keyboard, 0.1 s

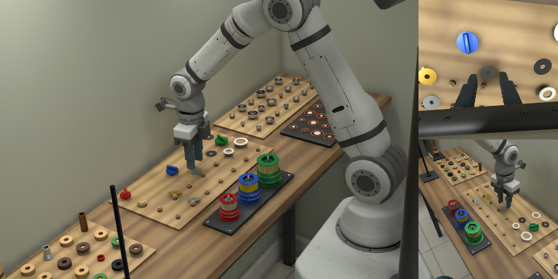R -103 948 1538, 0 100 0, 43 0 90, 34. Camera 994, -3 50 87, 100 7 0

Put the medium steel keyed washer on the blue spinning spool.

> f7
